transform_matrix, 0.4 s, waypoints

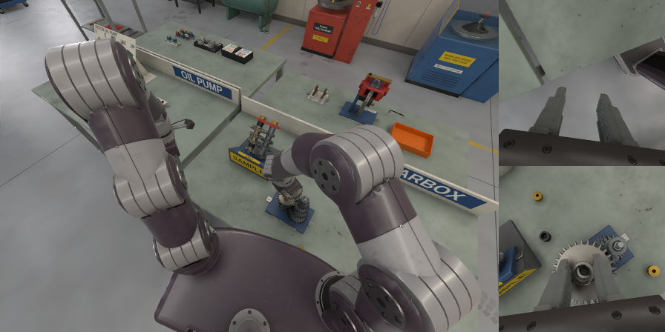R 381 -22 1040, 35 -30 -89, -66 -75 0, 32. L 312 402 1102, -1 0 -100, -73 -68 1, 44. Base. Camera 9 24 1683, 52 17 -84, 31 -95 0
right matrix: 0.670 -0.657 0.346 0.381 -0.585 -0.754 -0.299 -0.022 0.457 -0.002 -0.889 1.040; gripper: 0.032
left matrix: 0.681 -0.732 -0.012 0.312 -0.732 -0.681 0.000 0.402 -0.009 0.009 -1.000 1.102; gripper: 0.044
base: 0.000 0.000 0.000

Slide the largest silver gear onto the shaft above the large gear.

right matrix: 0.669 -0.658 0.345 0.380 -0.585 -0.753 -0.300 -0.021 0.458 -0.001 -0.889 1.031; gripper: 0.021
left matrix: 0.681 -0.732 -0.012 0.312 -0.732 -0.681 0.002 0.403 -0.009 0.008 -1.000 1.102
